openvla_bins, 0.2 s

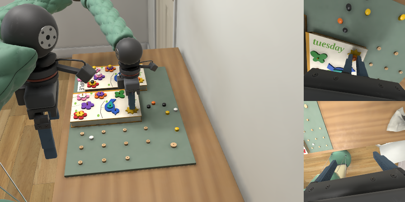R -195 60 688, 1 83 56, 18 55 -81, 110. L -71 11 1252, 1 83 56, 18 55 -82, 13. Camera 775, -1 -83 -56

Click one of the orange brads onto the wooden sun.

128 128 128 128 128 128 255 128 131 130 128 128 128 0
